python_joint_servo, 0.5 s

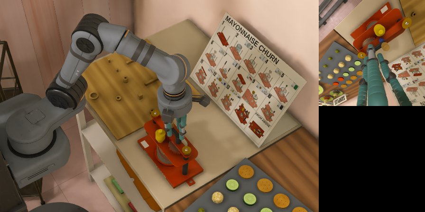R joints -11 63 16 96 -17 76 99, 449 -241 1023, 8 0 -100, -10 99 -1, 31. Torso joints 732. Base. Camera -110 -977 2265, 35 53 -77, 83 -55 0
arm.servo_j([-0.195, 1.106, 0.288, 1.678, -0.304, 1.331, 1.726])
arm.gripper.move(0.031)
torso.move(0.732)
base.move(0.000, 0.000, 0.000)

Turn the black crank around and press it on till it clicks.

arm.servo_j([-0.186, 1.033, 0.355, 1.588, -0.400, 1.420, 1.869])
